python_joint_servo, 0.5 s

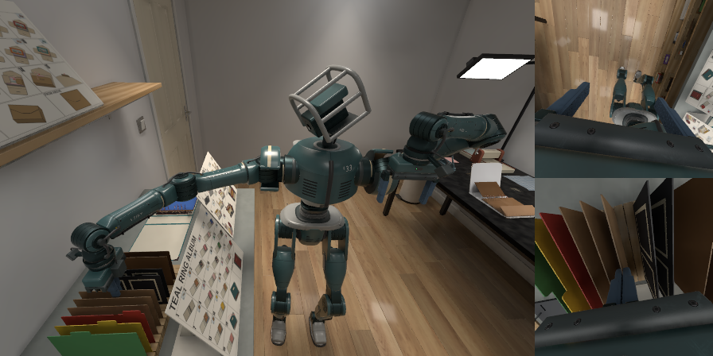R joints 85 67 -79 44 -96 94 -117, 456 -642 1015, 0 1 -100, -100 -7 0, 0. L joints 152 42 -110 111 139 -97 64, 313 163 1270, 0 0 -100, 0 -100 0, 110. Torso joints 439. Base. Camera 882 -208 1649, -87 -1 -50, -3 100 2
right.servo_j([1.490, 1.171, -1.375, 0.774, -1.675, 1.637, -2.049])
right.gripper.move(0.000)
left.servo_j([2.651, 0.735, -1.928, 1.941, 2.429, -1.697, 1.116])
left.gripper.move(0.110)
torso.move(0.439)
base.move(0.000, 0.000, 0.000)

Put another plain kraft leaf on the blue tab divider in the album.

right.servo_j([1.583, 1.186, -1.373, 0.823, -1.754, 1.700, -2.025])
